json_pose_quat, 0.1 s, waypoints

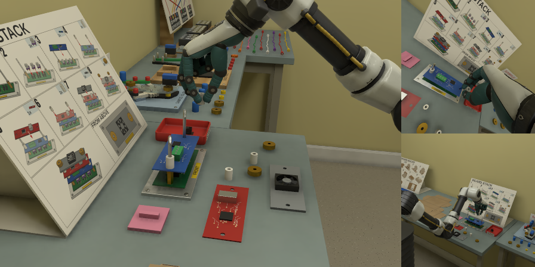R 607 -347 136, 2 0 -100, 99 -15 2, 3, tips 16 38 124, 24 53 125, 6 59 125, -10 42 56, -22 41 51. Base. Camera 613 376 372, -1 -92 -40, -100 -1 3
{"arm": {"position": [0.607, -0.347, 0.136], "rotation": [0.007, 0.758, 0.652, 0.008], "gripper": 0.003, "thumb": [0.016, 0.038, 0.124], "index": [0.024, 0.053, 0.125], "middle": [0.006, 0.059, 0.125], "ring": [-0.010, 0.042, 0.056], "little": [-0.022, 0.041, 0.051]}, "base": [0.000, 0.000, 0.000]}

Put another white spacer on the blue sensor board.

{"arm": {"position": [0.637, -0.365, 0.128], "rotation": [0.013, 0.758, 0.652, 0.013], "gripper": 0.000, "thumb": [0.016, 0.050, 0.120], "index": [0.023, 0.050, 0.124], "middle": [0.005, 0.050, 0.122], "ring": [-0.010, 0.043, 0.056], "little": [-0.021, 0.040, 0.051]}, "base": [0.000, 0.001, 0.000]}
